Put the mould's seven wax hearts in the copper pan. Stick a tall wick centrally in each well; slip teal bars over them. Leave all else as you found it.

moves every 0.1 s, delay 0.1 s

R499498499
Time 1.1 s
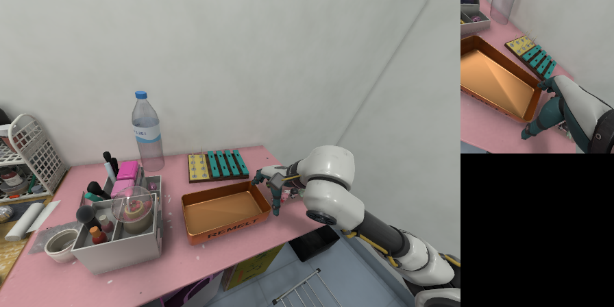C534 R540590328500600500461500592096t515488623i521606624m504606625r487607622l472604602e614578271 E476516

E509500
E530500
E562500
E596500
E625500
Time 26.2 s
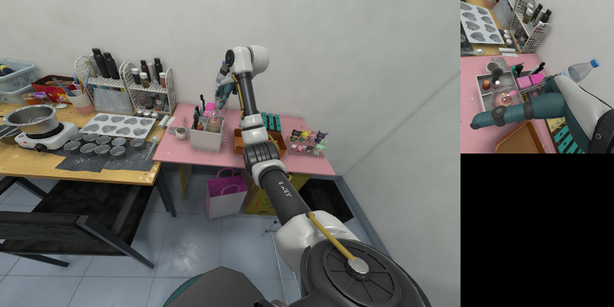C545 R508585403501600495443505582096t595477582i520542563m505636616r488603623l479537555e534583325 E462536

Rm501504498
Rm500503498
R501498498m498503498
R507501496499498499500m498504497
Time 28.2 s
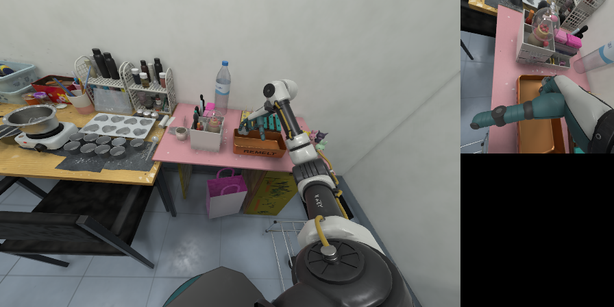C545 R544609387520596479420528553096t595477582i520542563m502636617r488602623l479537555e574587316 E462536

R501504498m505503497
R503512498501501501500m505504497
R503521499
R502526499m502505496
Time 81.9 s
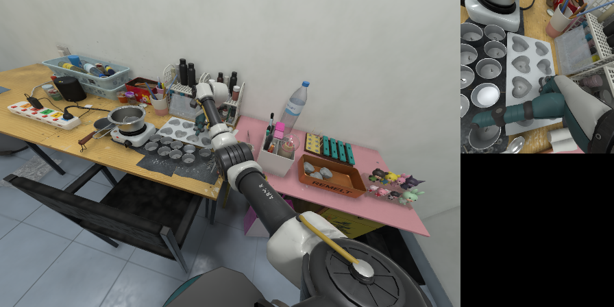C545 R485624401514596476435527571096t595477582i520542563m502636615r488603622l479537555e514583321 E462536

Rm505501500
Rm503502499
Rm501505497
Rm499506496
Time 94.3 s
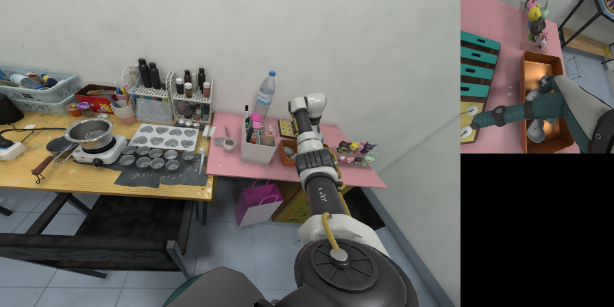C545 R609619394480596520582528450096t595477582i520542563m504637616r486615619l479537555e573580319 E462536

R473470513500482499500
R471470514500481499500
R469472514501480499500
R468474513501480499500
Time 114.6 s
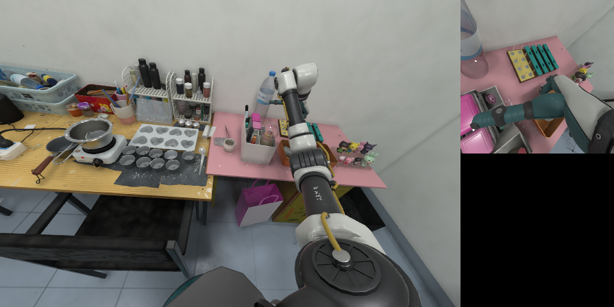C545 R578594403477597497585521548096t595477582i520542563m505636616r487615618l479537555e569581321 E462536

R464485503500480499500
R463486502500480499500
R463487502500480499500
R463489501500480499500
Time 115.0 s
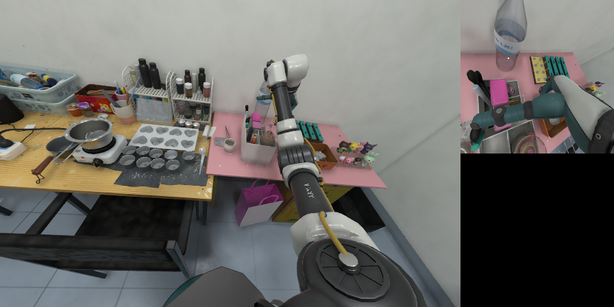C545 R563589405481598491568520570096t595477582i520542563m505636616r487615618l479537555e560581324 E462536

R464490501500480499500
R463491500500480499500
R464491500500480500500
R464493499500480500500
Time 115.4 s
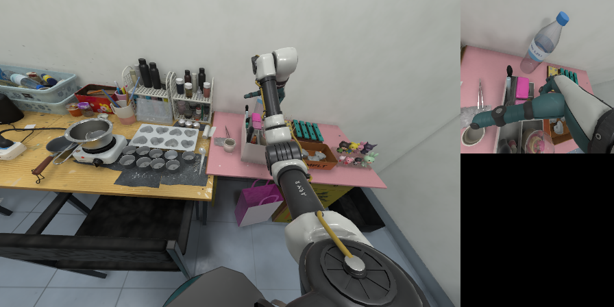C545 R549586405486598486547520586096t595477582i520542563m505636616r487615618l479537555e551581326 E462536

R464494499500480499500
R463496498500480499500
R464497498500480499500
R465499497499480500500
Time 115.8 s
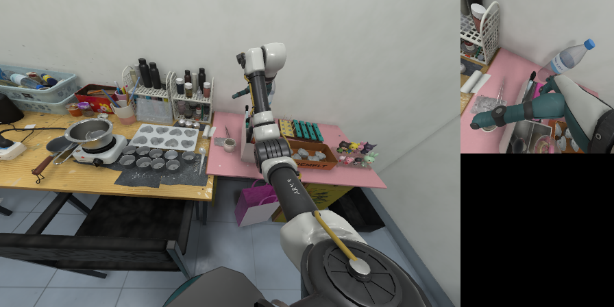C545 R535584405491598482521519596096t595477582i520542563m505636616r487615618l479537555e542580327 E462536

R465500496499480500500
R465502496499480500500
R465503495499480500500
R466505495499480500500
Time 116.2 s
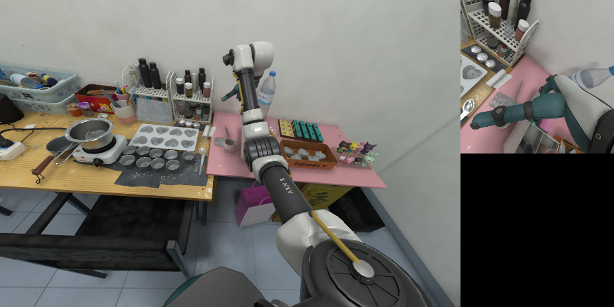C545 R521585404497598479493521598096t595477582i520542563m505636616r487615618l479537555e534579327 E462536

R466508494499480499500
R466510493499481499500
R467512492499481500500
R467514492499480500500
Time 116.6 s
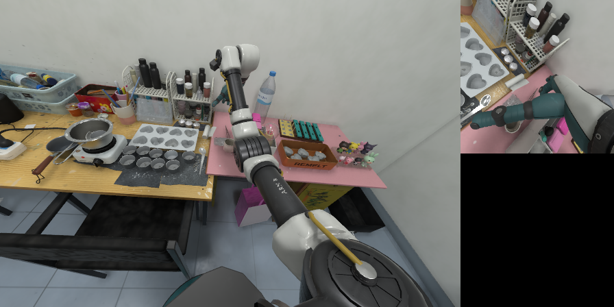C545 R507589402505597477467523591096t595477582i520542563m505636616r487615618l479537555e526579326 E462536

R468517492499480500500
R468519491499480500500
R468522490498480500500
R467526490498480500500
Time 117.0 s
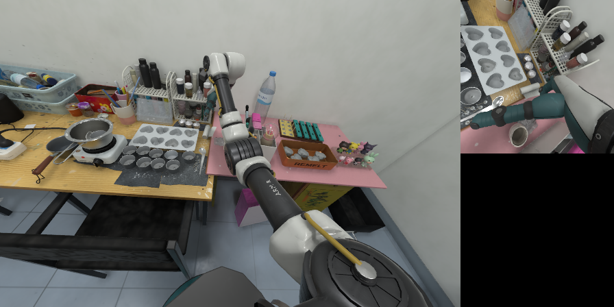C545 R495597400511597478443525578096t595477582i520542563m505636616r487615618l479537555e520580324 E462536

R468530489498481500500
R471534489499482501500
R475536490499484501500
R483533493499489500500
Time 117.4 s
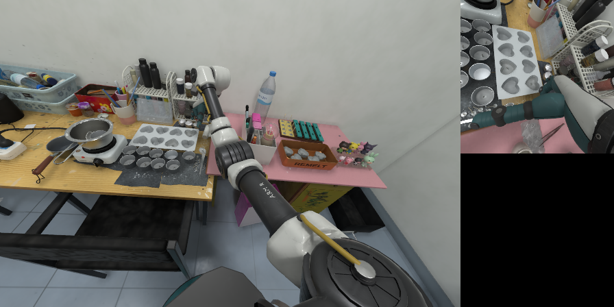C545 R483610396517596479424527559096t595477582i520542563m505636616r487615618l479537555e514581321 E462536

R490526495500493500500
R496514497
R499504497
hold
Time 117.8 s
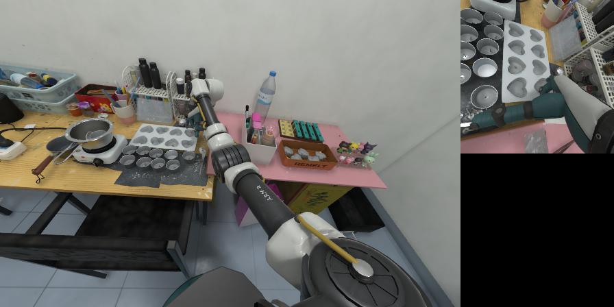C545 R479620395519596480419527552096t595477582i520542563m505636616r487615618l479537555e512584320 E462536

hold
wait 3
R501497500
R502497500
hold
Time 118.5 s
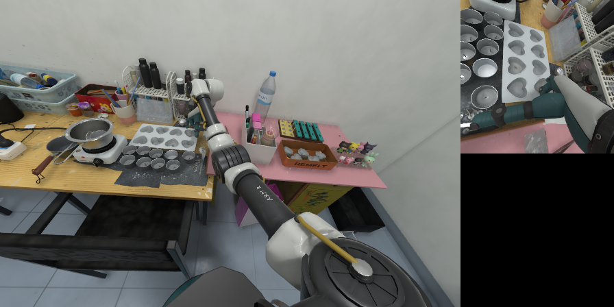C545 R479620395519596480419527552096t595477582i520542563m505636616r487615618l479537555e512584320 E462536

hold
hold
R500507498500500499500
R500515498
R500519498499500499500
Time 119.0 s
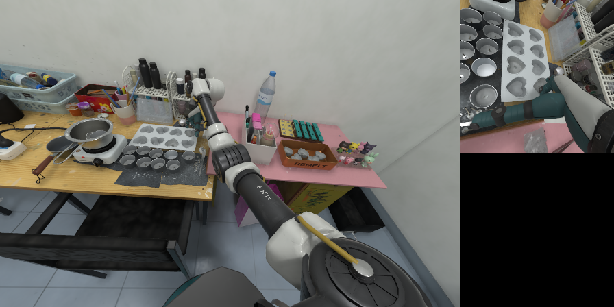C545 R479621396519596480419527553096t595477582i520542563m505636616r487615618l479537555e512584320 E462536

R500516498
R500514498
R500512498
R498507499
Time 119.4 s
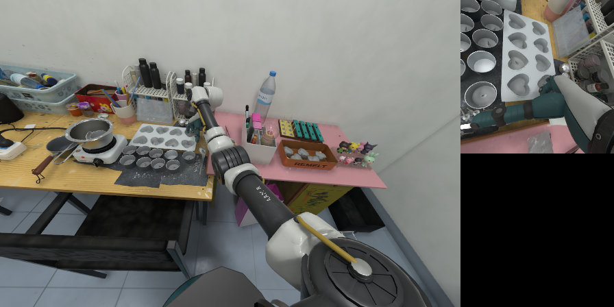C545 R479628395520596479420528552096t595477582i520542563m505636616r487615618l479537555e512585319 E462536

R497503500
R497500500
hold
hold
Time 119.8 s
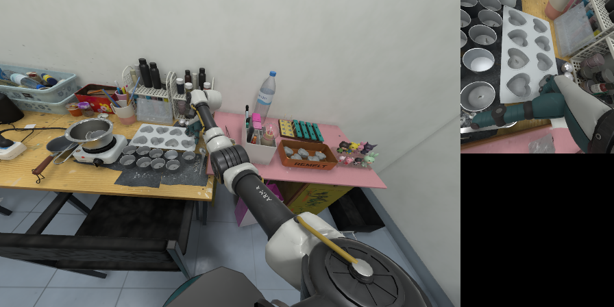C545 R478631396520596479419528552096t595477582i520542563m505636616r487615618l479537555e511584319 E462536

Rm499501499
Rm499502499
Rr501493502
Rm499502499r500493502
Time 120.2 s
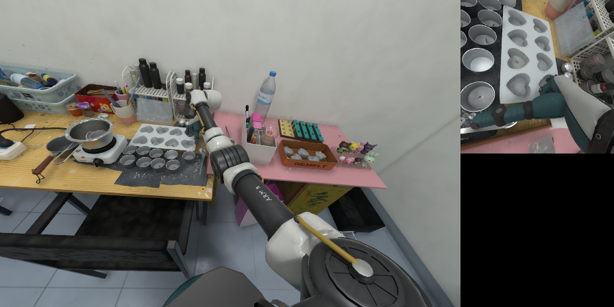C545 R478631396520596479419528552096t595477582i520542563m504636616r487615618l479537555e511584319 E462536

Rr500493502
Rm500501499r500493502
Rm501501499r500493502
Rm502501499r500493502
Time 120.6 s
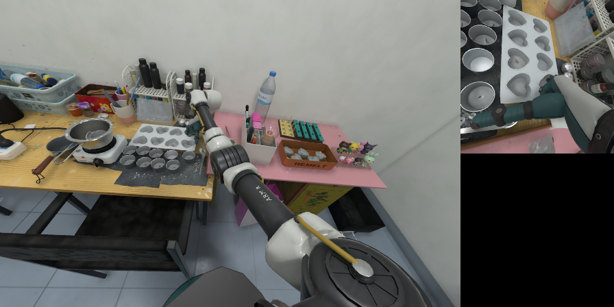C545 R478631396520596479419528552096t595477582i520542563m503637616r487607621l479537555e511584319 E462536

Rm503502498r500493502
Rm503503498
Rm503504497r499494501
Rm502504498
hold
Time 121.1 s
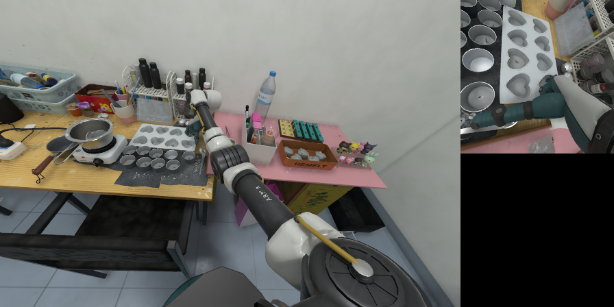C545 R478631396520596479419528552096t595477582i520542563m505635616r488604622l479537555e511584319 E462536

Rm501504497
Rm501506496
Rm500506496
R500494498
R500488498501500500500m500506496
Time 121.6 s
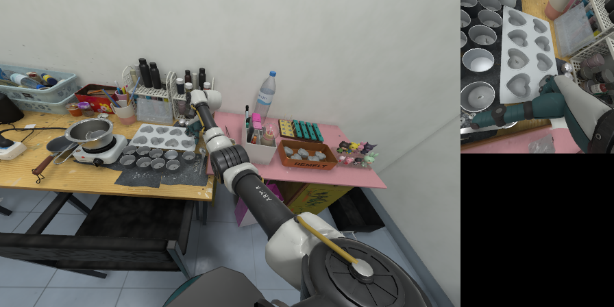C545 R478631396520596479419528552096t595477582i520542563m504635617r487604622l479537555e511584319 E462536

R500481498
R501478497
R501481498m501506496
R500489498m502506496
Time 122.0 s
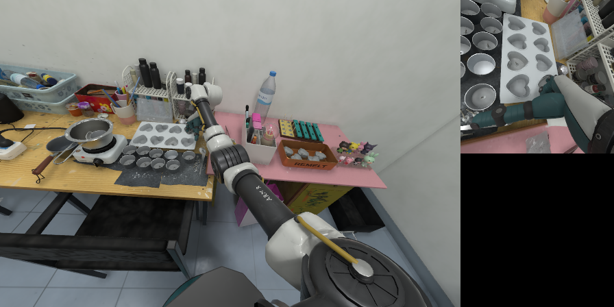C545 R478625396520596480419528552096t595477582i520542563m503636616r487604622l479537555e511584319 E462536

Rm504505496
Rm505504496
Rm505504497
Rm504505496
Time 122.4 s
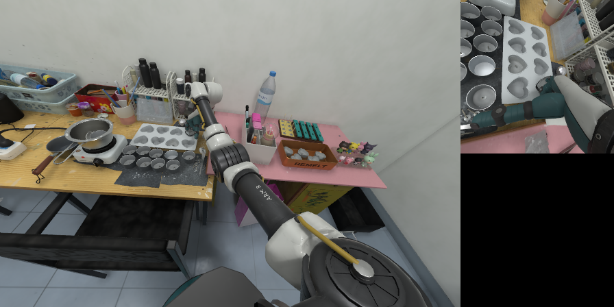C545 R478624396520596480419528552096t595477582i520542563m505635616r487604622l479537555e511583320 E462536

Rm502504497
R503493499
R509484500501500501500m500504498
R520472502503499502500m499503498
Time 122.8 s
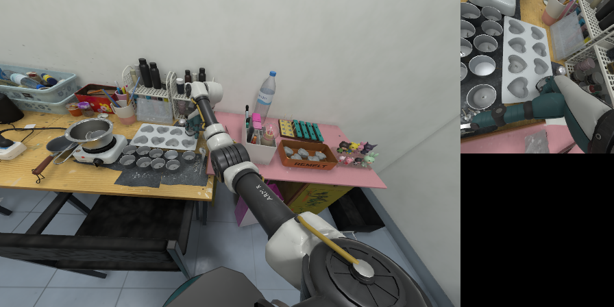C545 R479622396520596480419528552096t595477582i520542563m505634616r487603622l479537555e511583320 E462536

R532465503504499502500m498503499
R542461505504498502500m499503498
R546462505504498502500m501504498
R548463505504498502500m503505496
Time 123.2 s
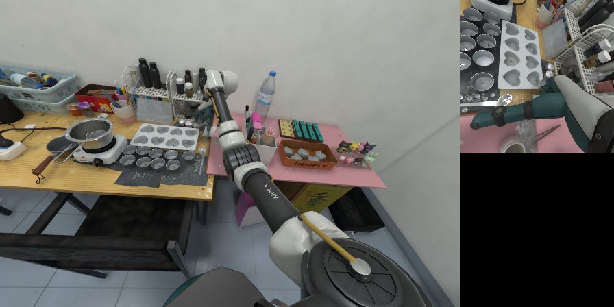C545 R492609398517597485417522552096t595477582i520542563m502634617r487602622l479537555e520584322 E462536

R548464504504498502500m505506496r500496501
R550465504504498502500
R551466504505498502500m505506496
R551468503504499502500
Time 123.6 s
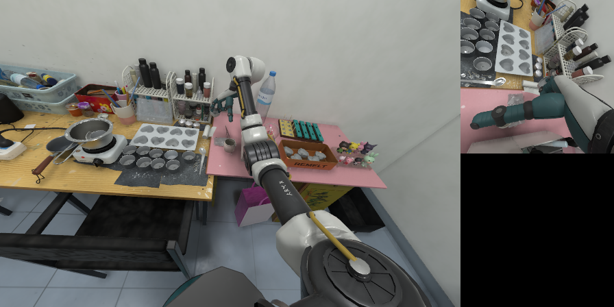C545 R512596401515599492415517551096t595477582i520542563m505635617r488603622l479537555e534582326 E462536

R551469502504499502500m503506496
R545473501503499502500m501506496
R536478500503499502500m500506496
R522486499m499506496
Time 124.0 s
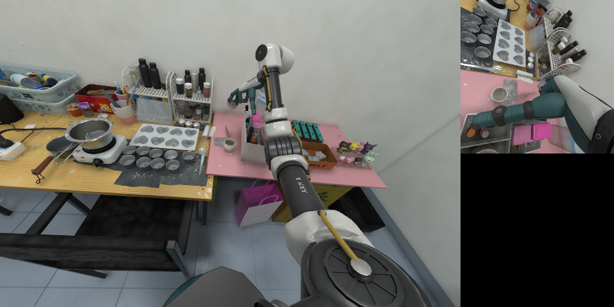C545 R531585403512599497414512550096t595477582i520542563m505635616r488604622l479537555e549576327 E462536

R510493498
hold
Rm502505496
Rm504505496
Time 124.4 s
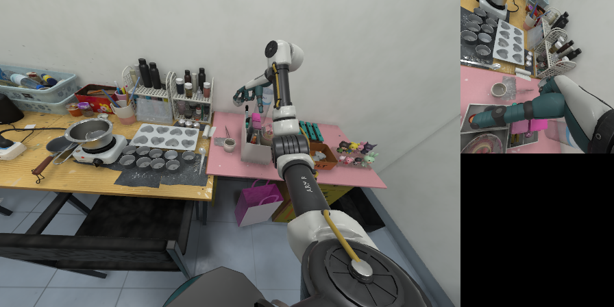C545 R535582403511599498414510550096t595477582i520542563m503636616r488604622l479537555e553574327 E462536

Rm505505496
Rm505505497
Rm504504497
Rm503504497 B496499493
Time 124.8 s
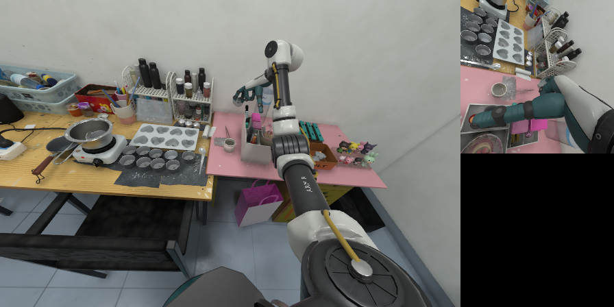C545 R535583403511599498414511550096t595477582i520542563m505635616r488604622l479537555e553574327 E462536

Rm502505497 B488497477
Rm500505497 B479495460
Rm499505497 B475493453
Rm498506496 B478494458
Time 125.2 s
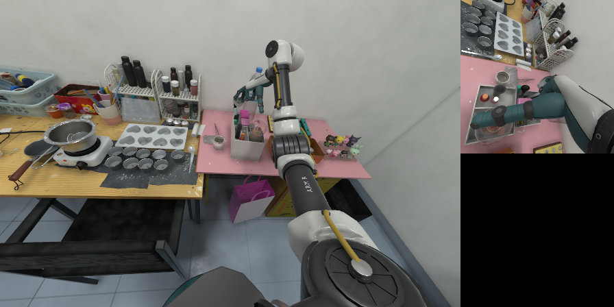C546 R536582402512599498414511550096t595477582i520542563m504635617r488604622l479537555e551574328 E462536

B486496475
Rm501506496
Rm504505496
Rm505504496
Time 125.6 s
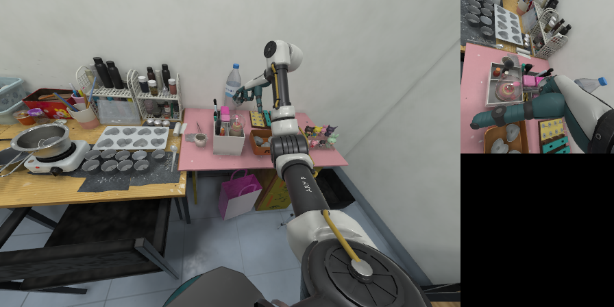C545 R534583403511599498414510550096t595477582i520542563m502636616r488603622l479537555e552574327 E462536

R502498499m505504497
Rm505505497
Rm504504498
Rm502504497
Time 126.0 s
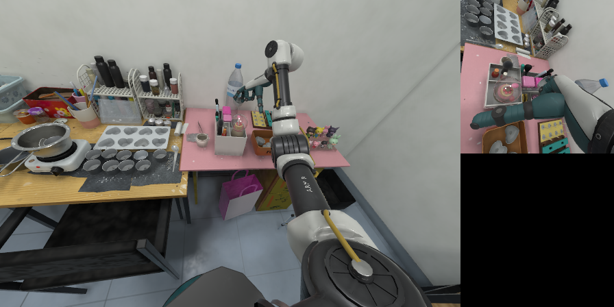C545 R535582403511599498414510550096t595477582i520542563m505635617r488603622l479537555e553574327 E462536

Rm501506496
Rm499506496
Rm498506496
hold
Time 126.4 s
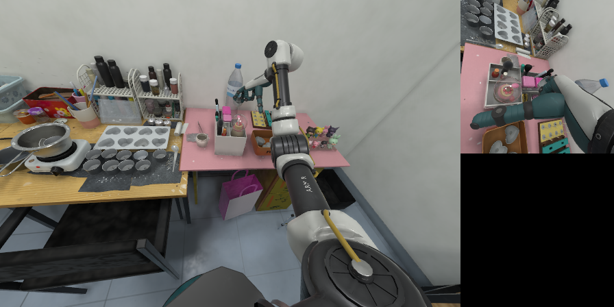C546 R535583403511599498414511550096t595477582i520542563m504636616r488603622l479537555e553574327 E462536

hold
Rm502505496
Rm504505496
R506500497500499500500m505505496
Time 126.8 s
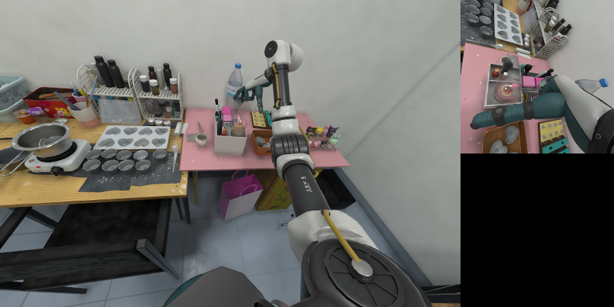C545 R535583403511599498414511550096t595477582i520542563m502636616r488603622l479537555e553574327 E462536

R515504496499498499500m505504497
R528510494498497498500m504504498
R539515492497496498500m503503498
R546520490496495497500
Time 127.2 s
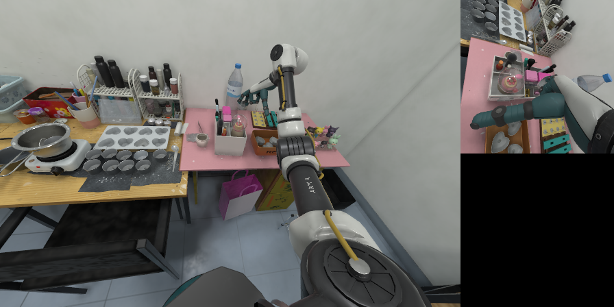C545 R543586402513599497413513547096t595477582i520542563m505635617r488603622l479537555e557574326 E462536

R547524488495494497500m501505497
R546527486495493497500m499505496
R546527485495493496500m498506496
R545527485495493496500
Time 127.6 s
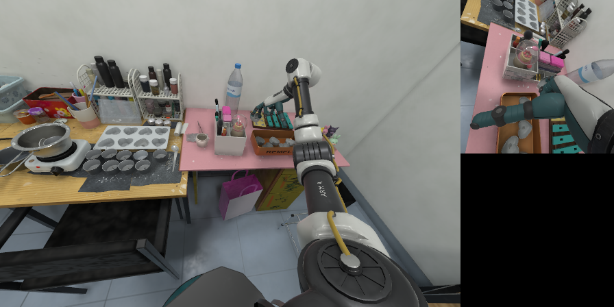C545 R562596397518598491410520538096t595477582i520542563m504635616r488603622l479537555e569575323 E462536

R541526485495493496500m500505497
R534523487495494496500m502505497
R522518491497495497500m504505497
R511511494m505505497
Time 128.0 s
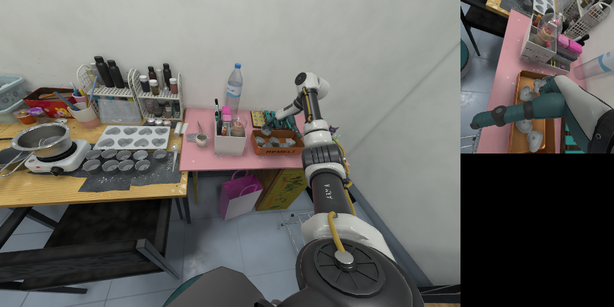C545 R577607393524596486408527528096t595477582i520542563m502636616r488603622l479537555e575574320 E462536

Rm505505496
hold
Rm504505496
R499498497m503506496
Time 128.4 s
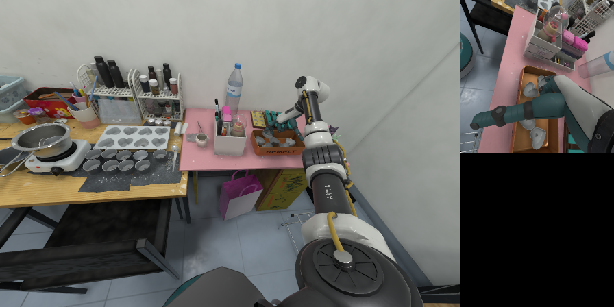C545 R579609392525596486408528526096t595477582i520542563m505635616r488603622l479537555e576575319 E462536

Rm502505496
Rm500505496
R499498497500500500500m499505496
Rm499504497
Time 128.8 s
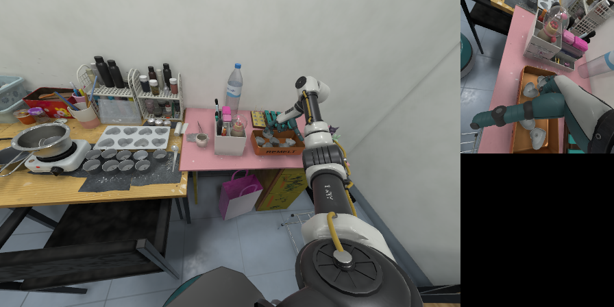C545 R579609392525596486408528526096t595477582i520542563m504635616r488603622l479537555e576575319 E462536

Rm499502499
Rm501501500
R499505497m502500501
R499514497m504500500
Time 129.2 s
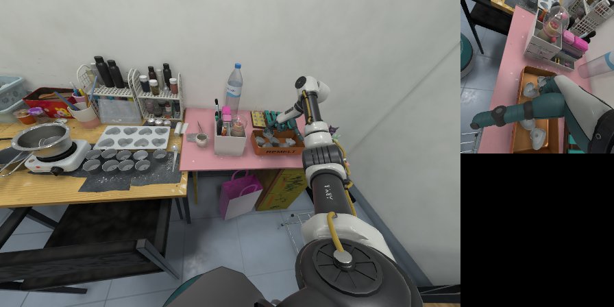C545 R579610392525596486408528526096t595477582i520542563m503634617r487602622l479537555e576575319 E462536

R499522497m505502499
R499524497m504505497
R499520497m502506496
R500514497500500500500m501506496
